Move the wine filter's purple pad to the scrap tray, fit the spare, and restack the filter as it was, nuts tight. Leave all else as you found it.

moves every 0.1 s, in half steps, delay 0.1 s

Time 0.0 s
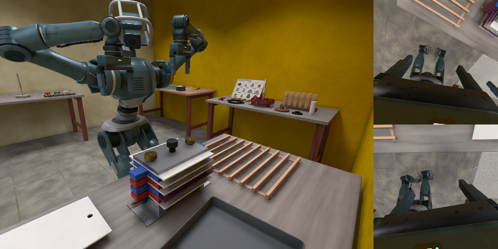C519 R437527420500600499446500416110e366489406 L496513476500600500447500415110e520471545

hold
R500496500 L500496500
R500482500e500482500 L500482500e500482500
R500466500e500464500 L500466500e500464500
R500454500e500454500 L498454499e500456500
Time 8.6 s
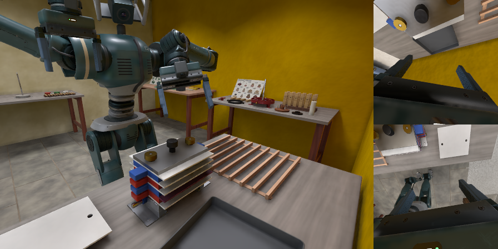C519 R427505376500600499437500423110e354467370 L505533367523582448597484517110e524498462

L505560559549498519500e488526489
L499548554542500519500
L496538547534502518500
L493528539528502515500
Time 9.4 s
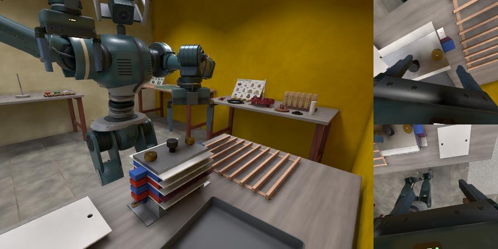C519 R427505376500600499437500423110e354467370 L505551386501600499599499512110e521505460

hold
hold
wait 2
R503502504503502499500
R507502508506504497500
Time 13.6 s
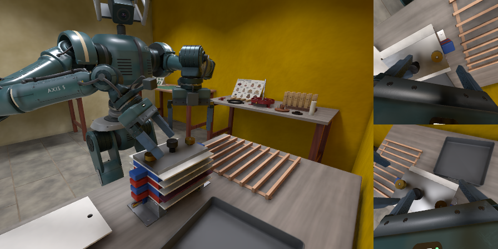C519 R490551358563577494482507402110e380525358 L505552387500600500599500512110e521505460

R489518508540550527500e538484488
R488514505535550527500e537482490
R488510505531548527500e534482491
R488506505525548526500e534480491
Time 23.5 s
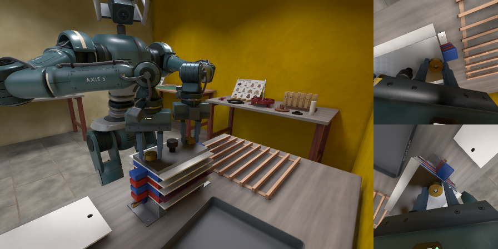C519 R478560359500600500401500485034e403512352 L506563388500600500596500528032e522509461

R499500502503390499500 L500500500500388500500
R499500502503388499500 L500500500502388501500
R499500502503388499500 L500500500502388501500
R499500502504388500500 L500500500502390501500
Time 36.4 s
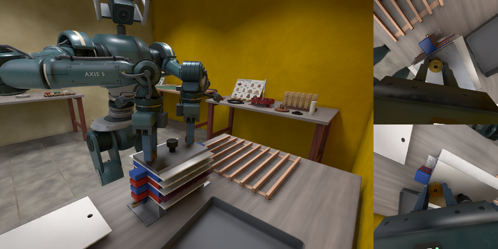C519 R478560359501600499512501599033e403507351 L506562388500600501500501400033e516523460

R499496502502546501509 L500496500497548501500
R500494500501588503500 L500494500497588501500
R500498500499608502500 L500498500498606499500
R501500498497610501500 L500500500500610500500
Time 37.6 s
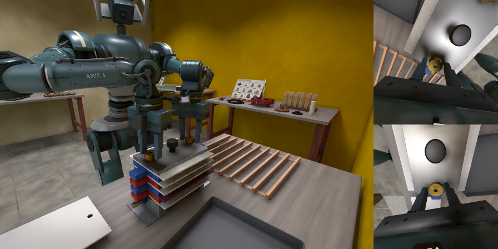C519 R478559359500600500579500438042e404510352 L506562388500600500414500551043e520515461

R500500500498610499500 L500498500500610500500
R500500500500612500500 L500500500500610500500
R500500500499612502500 L498502499498612499500
R500500500499610502500e502502501 L500500500498612499500e506484501
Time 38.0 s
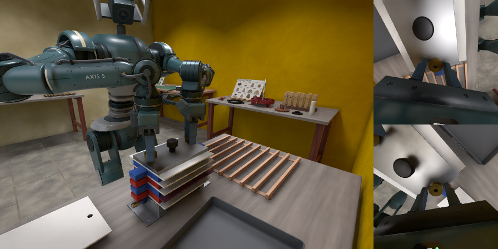C519 R478559359500600500507500400042e403510352 L506562388500600500481500598043e521513461

R500500500497610501500 L500500500498610499500
R500500500497612501500 L500500500500610500500
R500502500500612500500 L500500500500612500500
R500502500500610500500e502504501 L500500500498612499500
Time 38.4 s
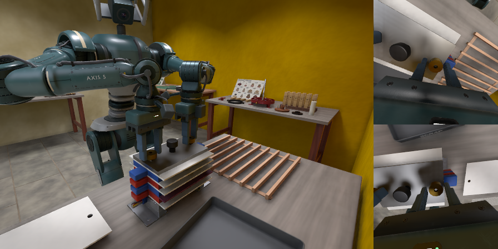C519 R478559359500600500431500428042e404512352 L506562388500600500560500580043e521511461

R500500500499610502500 L500502500498610499500
R500500500499596502481 L500502500500594500481
R500500500500518500500 L500500500500518500500
R500500500501436498500 L500500500500436500500e502498501
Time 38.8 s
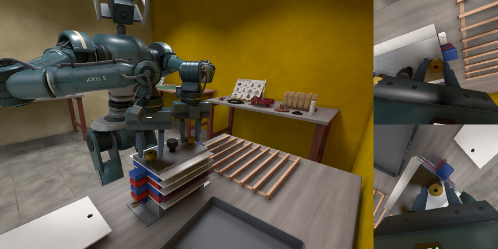C519 R478560359500600500401500490042e404513353 L506562388500600500597500523033e522509461

R500500500501396498500 L498500499500398500500
R500500500501390498500e499488497 L498498499502390501500
R500500500500390500500 L498498499501388503492
R500498500501388498500 L500498500500388500500
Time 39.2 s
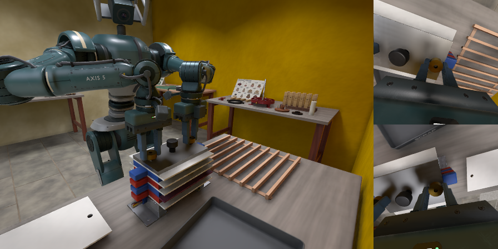C519 R478560359500600500442500418033e403511352 L506562388500600500547500588031e521511461

R502498501503388499500 L500498500502388501500
R502498501503390499500 L500498500501388503500
R502498501503390499500e498490499 L500498500501390503500e498506499
R502498501504388497500 L499498502501390503500
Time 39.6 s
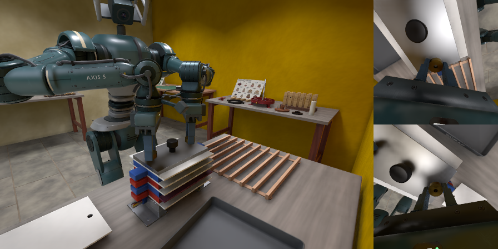C519 R478560359499600499511499401033e404511352 L506562388501600500476500597031e521513461

R502498501505388498500 L499498502501388503500
R502498501504388500500 L499498502501388503500
R501498503504390500500 L499498502501390503500
R501498503506390501500e501490498 L499498502501390503500e496506498
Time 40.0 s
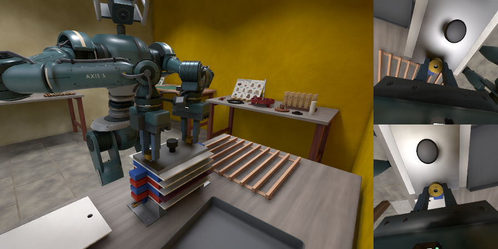C519 R478560359501600498587499451033e403509352 L506562388501600500408501538031e520516461

R501496503506388501500 L499496502501388503500
R501496503505388503500 L499496502500388504500
R501496503504390502500 L499496502500388504500
R501494503504390502500 L499494502500390504500
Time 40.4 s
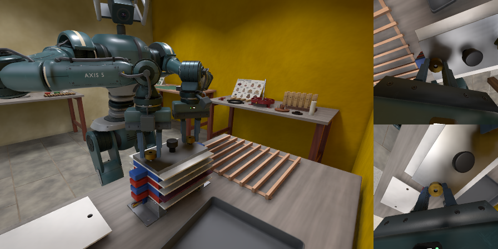C519 R478560359501600499598499522033e403508352 L506562388501600500406501467031e519517461

R499494502504388502500 L499494502498390504500
R499494502502388501500e503488499 L499492502498388504500e497510501
R499492502502388501500 L500492500498388504500
R499492502502396501500 L500492500498396504500
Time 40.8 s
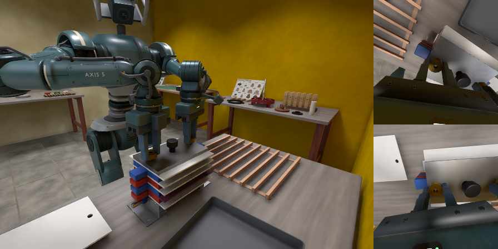C519 R478560359500600500550500587033e403507352 L506562388501600501462501408031e517520461

R499492502501436498500 L500492500499436502500
R499492502501478498500 L500492500499478502500
hold
hold
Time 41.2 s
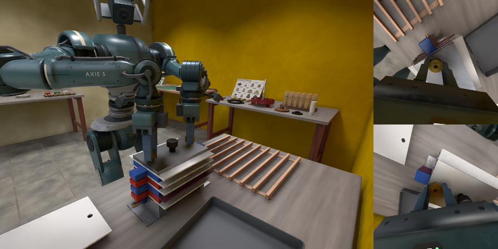C519 R478560359500600499513501599033e403507351 L506562388501600501500501400031e516523460

R499498502500500500500 L499498502500500500500
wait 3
R499496502500546500510 L500496500497548501511
R499494502500592500500 L500494500497594501500
R500494500499610502500 L499494502499610502500
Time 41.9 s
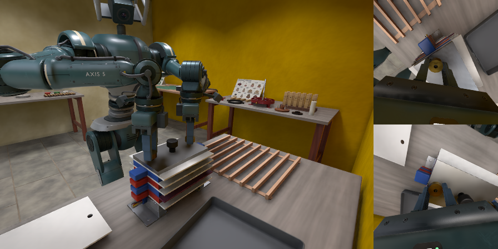C519 R478559359500600500526500597035e403507352 L506562388501600500486500401034e516522460

R498500499499612502500 L500500500500610500500
R500502500499612502500e500500500 L501502498498610499500
R500502500497610501500 L500502500498610499500
R500500500497610501500 L499500502500612500500
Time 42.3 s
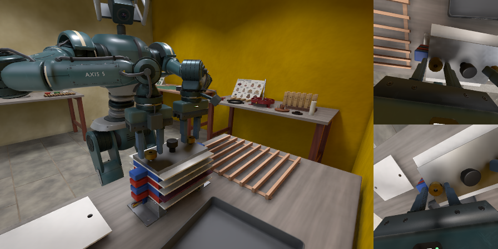C519 R478559359500600500589500546043e403508352 L506561388500600500418500443042e518519461

R500502500499610502500 L500500500500612500500e509480500
R501500498499612502500 L500500500500610500500
R500500500497612501500e500502500 L500500500498610499500
R500500500497610501500 L500500500498612499500
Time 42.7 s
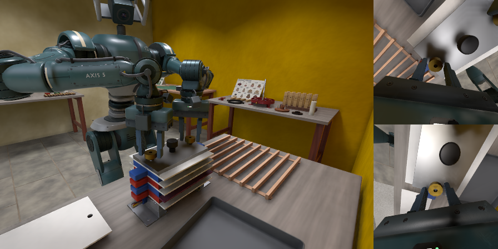C519 R478559359500600500590500456043e404509352 L506561388500600500405500532042e520515461

R500500500497610501500 L500500500498612499500
R500502500499612502500 L500500500500610500500
R500502500500612500500e502502501 L500500500500610500500
R500500500498610499500 L498500499498612499500
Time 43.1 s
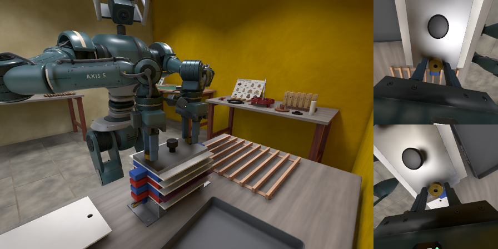C519 R478559359500600500537500407043e404511352 L506561388500600500451500587042e521513461

R500500500497610501500 L500500500498612499500
R500500500499612502500 L500502500498610499500e504488500
R500500500499612502500 L500502500500610500500
R500500500499610502500 L500500500500612500500
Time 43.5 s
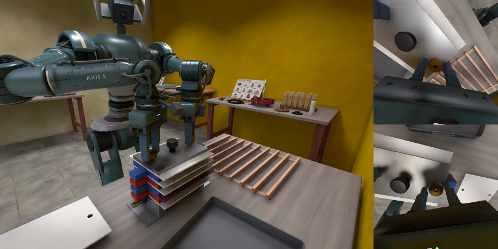C519 R478559359500600500456500410043e404512352 L506561388500600500532500595042e521511461

R500502500498610499500e496502500 L498500499498612499500
R500502500498612499500 L500500500498610499500
R500500500499596502481 L500500500500594500481
R499500502500518500500 L500500500500518500500
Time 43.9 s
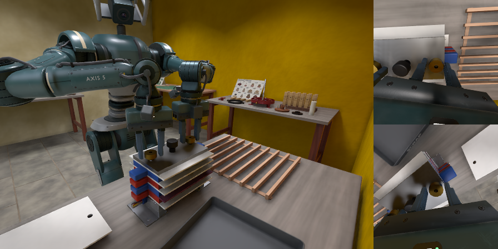C519 R478559359500600500402500481042e404513353 L506562388500600500595500532042e521509461

R500500500501436498500 L500500500500436500500e500502500
R500500500501396498500 L497500501499396502500
R502500501503388499500 L498500499500390500500
R502500501503388499500 L500500500502390501500e498504499
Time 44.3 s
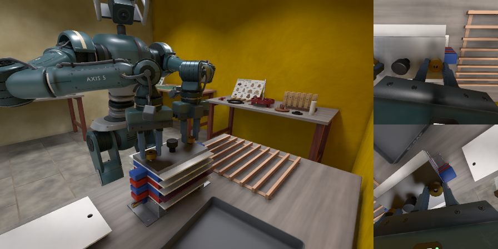C519 R478559359500600499414500449032e404513353 L506562388500600500579500562033e522510461

R502500501504388497500 L500500500502388501500
R502500501504388497500e495488497 L500500500500388500500
R500500500503390499500 L500500500500390500500
R500500500503390499500 L500500500502390501500
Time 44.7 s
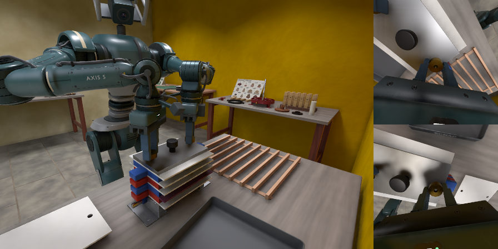C519 R478559359500600500481500402032e403511352 L506562388500600500507500600033e521511461

R500500500503390499500 L500500500501388503500
R500500500501388498500 L500500500500388500500
R500500500501388498500 L500500500502390501500e496506498
R500498500501390498500 L500498500502390501500
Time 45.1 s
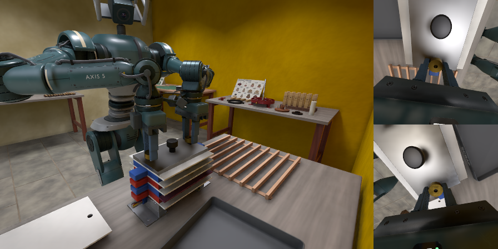C519 R478559359500600500560500420032e403510352 L506562388500600500431500572033e520515461

R500498500502390501500e501488498 L500498500500388500500
R500498500500388500500 L499498502500388500500
R502496501501388498500 L499496502502390501500
R500496500503390499500 L500498500502390501500
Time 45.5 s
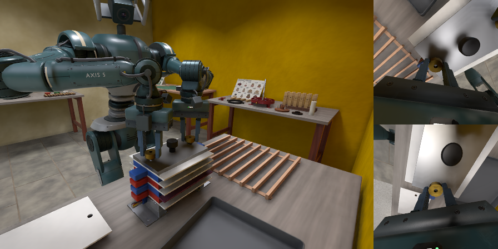C519 R478559359500600500600500491032e404509352 L506561388500600500400500497033e519517461

R500496500503390499500 L500498500500388500500
R500498500501388498500 L500498500500388500500e496510500
R500498500501388498500e501488498 L500496500502390501500
R500498500503390499500 L500496500502390501500
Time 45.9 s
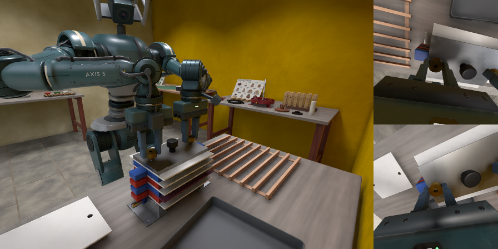C519 R478559359500600500574500567032e404508352 L506561388500600500435500424033e518520461

R499498502503398499500 L500498500500396500500
R500498500501436498500 L500500500500434500500
R500498500500476500500
hold
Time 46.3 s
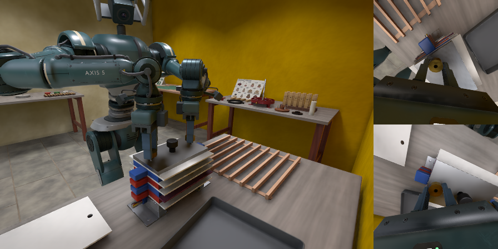C519 R478558359500600500514500599032e403507351 L506560388500600500499500400033e516522460

hold
R500486500 L500486500
R500472500 L500470500e510476498
R500458500 L499456502e517458498
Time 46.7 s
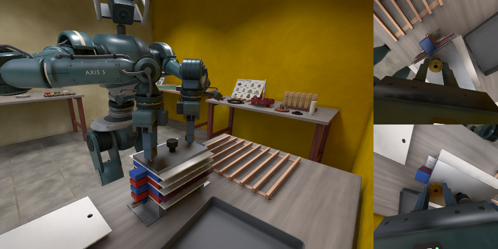C519 R478557359500600500512500599032e404506351 L506560388500600500500500400033e516522460

R500452500 L499452502e516456499
R500456500 L500456500e513456498
R500468500 L500468500e510464498
R500482500 L500482500e506480501
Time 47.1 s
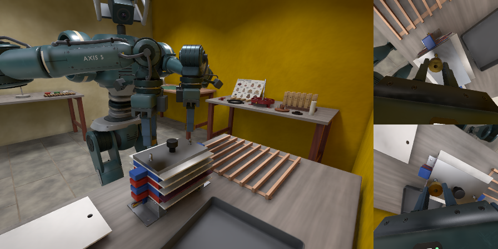C519 R478547359500600500513500599032e404502351 L506549388500600500500500400033e519511459

R500494500 L500494500
hold
hold
R490502502500508500500 L497502510500508500500
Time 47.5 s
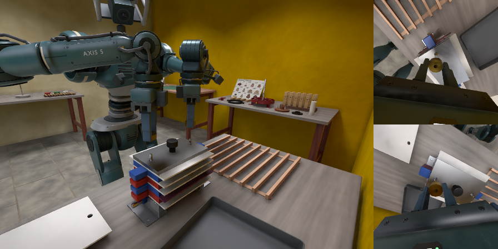C519 R478546359500600500513500599032e404502351 L506548388500600500500500400033e520510459

R479504505498518499500 L494504520500520500500e517498515
R468506510498532499500 L492508532500534500500e528496528
R457510514500544500500 L489510544498544499500e534496534
R447514515499556502500 L484512553500556500500e538492540
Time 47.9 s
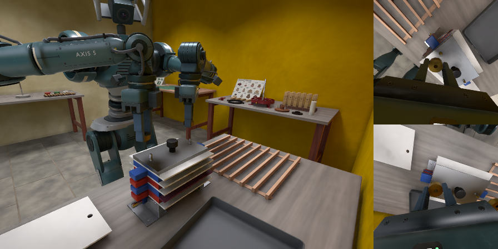C519 R473547361500600500530500595032e400502351 L504549393500600500481500402033e523510463

R442514517499562502500 L483514559500564500500e537492542
R439514518500566500500 L482516561500568500500
R438516520500566500500 L482516561500568500500
R439516518499566502500 L482516561501568498500
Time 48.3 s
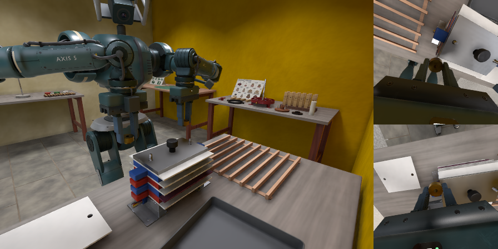C519 R458551365501600500574500567032e385503352 L500553408500600499432500426033e532510474

R439518518499568502500 L484518561501568498500
R436530519500568500500 L484526561502568501500
R438548520500564500500 L483542559502564501500
R452576514499548502500 L487572547500550500500
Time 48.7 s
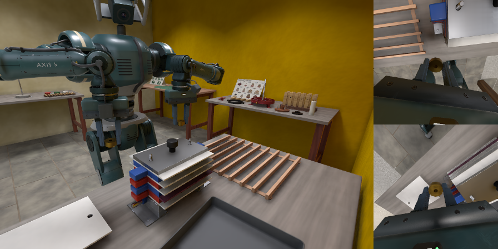C519 R447557369501600500596499528032e374504354 L496558419500600500407500463033e536513481

R470600509499530502500e478512509 L492600532500534500500e502542530
R486612506500516500500 L496614516500518500500e493546521
R496610503 L498614504e485558517
R499600502 L500604500e480558512
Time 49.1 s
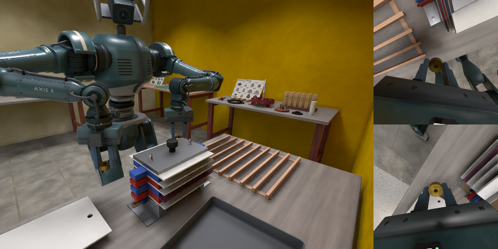C519 R441579370500600500600500508032e369507356 L495580426500600500401500485033e536522487

R500584500 L500590500500500500500
R500562500501500498500 L501566498
R499542502 L499544497
R500528500 L498530499
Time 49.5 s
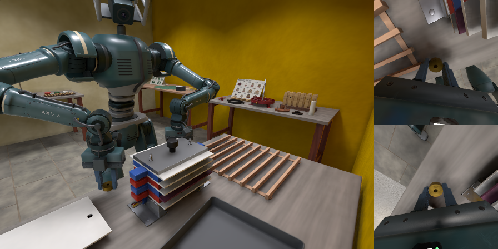C519 R441597370500600500600500508032e372514356 L495599425500600500401500485033e532533489

R500522500 L500522500
R500512500 L500512500
hold
hold
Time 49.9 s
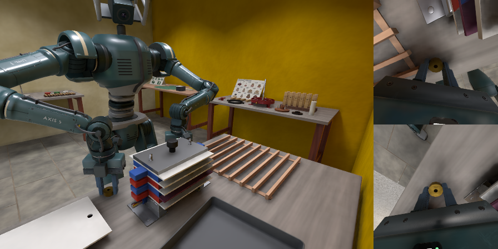C519 R441600370500600500600500508032e373515356 L495601425500600500401500485033e531534489

L500500500
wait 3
R500500500500500500516 L500500500500500500515
hold
hold
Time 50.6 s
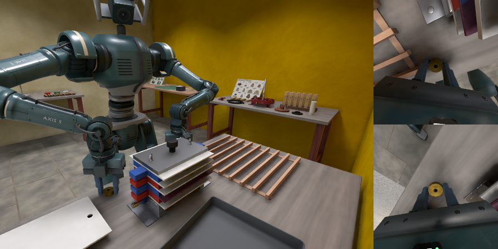C519 R441600370500600500600500508041e373515356 L495601425500600500401500485039e531534489

hold
R500498500
R500488500 L500488500
R500472500 L502474501
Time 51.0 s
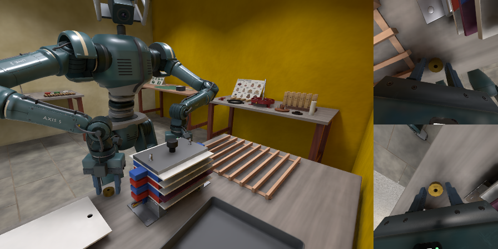C519 R441599370500600500600500508048e373515356 L495601425500600500401500485048e531534489

R503454490503510499500 L510454498496512500500
R507440479507524499500 L523440494492526503500
R512442464511540497500 L537442490488542505500
R514450451514554494500 L549450485486556506500
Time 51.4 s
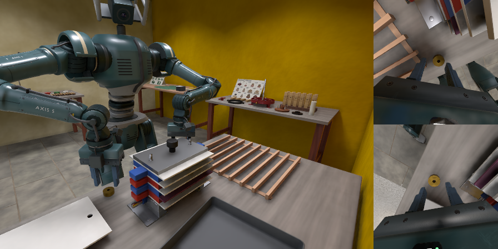C519 R442588367502600504600498496048e371511356 L498591424499600496400499499048e534530491

R515456445518562496500 L553456485484562505500
R518456444518562496500 L554458483482564504500
R530466446516554495500 L554466474484558505500
R543478448512544495500 L552474461485550503500
